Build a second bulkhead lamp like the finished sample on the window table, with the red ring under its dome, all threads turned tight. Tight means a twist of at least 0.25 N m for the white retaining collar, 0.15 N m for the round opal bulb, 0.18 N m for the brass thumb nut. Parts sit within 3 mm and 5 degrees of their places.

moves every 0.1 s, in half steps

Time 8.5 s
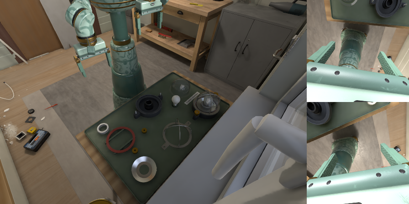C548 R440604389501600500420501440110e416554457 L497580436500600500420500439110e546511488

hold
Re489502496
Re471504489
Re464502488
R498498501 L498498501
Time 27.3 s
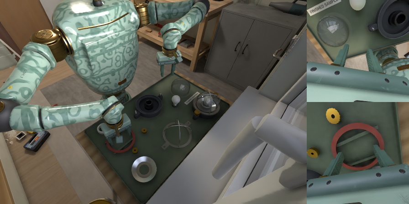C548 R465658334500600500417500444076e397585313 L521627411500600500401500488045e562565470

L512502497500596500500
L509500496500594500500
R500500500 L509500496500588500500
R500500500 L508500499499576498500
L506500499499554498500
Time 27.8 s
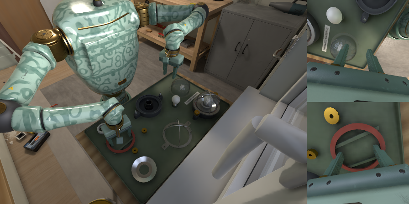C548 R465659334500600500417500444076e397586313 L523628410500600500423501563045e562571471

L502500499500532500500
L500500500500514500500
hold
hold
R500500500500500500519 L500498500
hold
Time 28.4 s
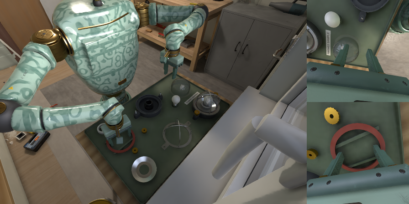C548 R465659334500600500417500444078e397586313 L524628410500600500429500571045e563572471

hold
hold
hold
R498500501500502500500
hold
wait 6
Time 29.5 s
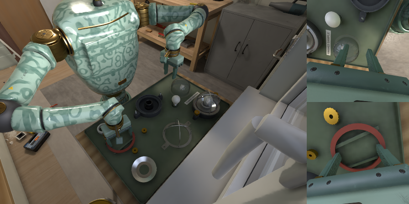C548 R465659334500600500417500445090e397586313 L524628410500600500429501571045e563572471

R501486502
R502468505
R514448522
R529436544
R543444566
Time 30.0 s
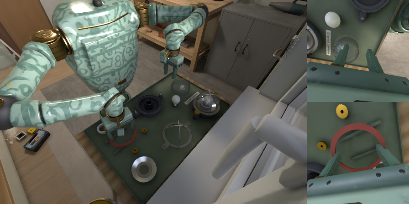C548 R468649339501600500417500444090e401581312 L524628410500600500429501571045e563572471

R553460584
R559476592
R560486594
R562492595502498499500
R560498594
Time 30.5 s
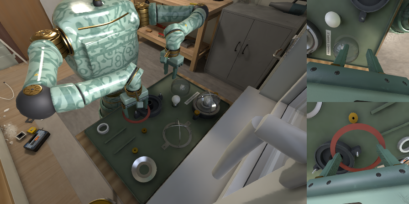C548 R484642364500600500417500444090e429575318 L524628410500600500429500571045e563572471

R557504588
R550508578
R537508558
R523506536e532512523
R511502515
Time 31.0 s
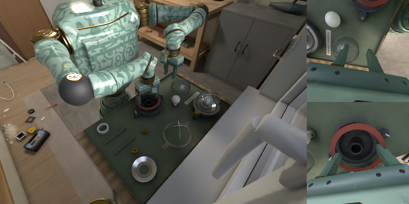C548 R495644382500600500417500444090e448576329 L524628410500600500429501571045e563572471

hold
hold
R498500501
R498502501
R500516500
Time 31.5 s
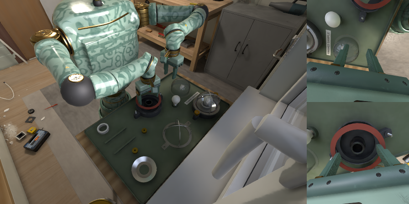C548 R496645383500600501417501444090e448576329 L524628410500600500429501571045e563572471

R500530500
R500534500
R500534500
R501526502
R499520503
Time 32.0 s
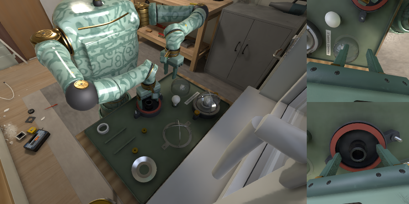C548 R496653383500600501417501444090e448582330 L524628410500600500429501571045e563572471

hold
hold
hold
hold
R500500500500500500490
R500500500500500500490
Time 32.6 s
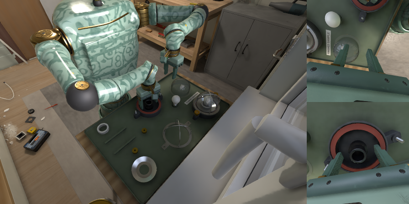C548 R496654383500600501417501444080e448583330 L524628410500600500429501571045e563572471

hold
hold
R498496501
R497482499
R498468490
R498460457
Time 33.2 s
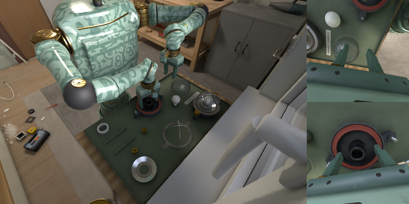C548 R496650381500600501417501444080e447580329 L524628410500600500429501571045e563572471

R495458421
R495470395e436492461
R493486382
R493496381
R493500381
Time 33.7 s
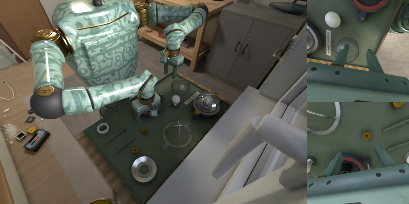C548 R495644350500600501417501444080e431578319 L524628410500600500429501571045e562572471

R494500380
R494502378
R492504379
R493504381
R494504384
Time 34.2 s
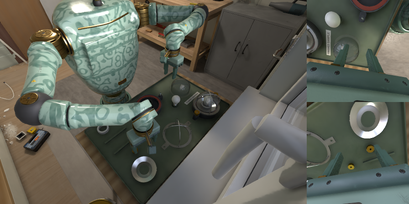C548 R494645317500600501417501444080e422581316 L524628410500600500429501571045e562572471

R495502395497500499500
R496500423
R498498452
R501498478
hold
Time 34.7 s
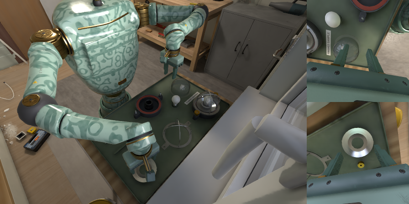C548 R493645301500600501417501444080e422582316 L524628410500600500429501571045e562572471

hold
hold
hold
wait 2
R501496502
hold
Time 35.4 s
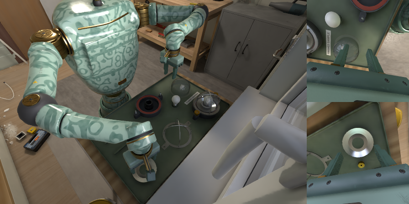C548 R494645301500600500417500444080e422582316 L524628410500600500429501571045e562572471

hold
hold
R500500500500500500530
hold
hold
R498498501
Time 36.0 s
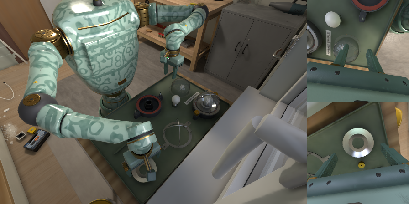C548 R494645301500600500417500444110e423582316 L524628410500600500429501571045e562572471

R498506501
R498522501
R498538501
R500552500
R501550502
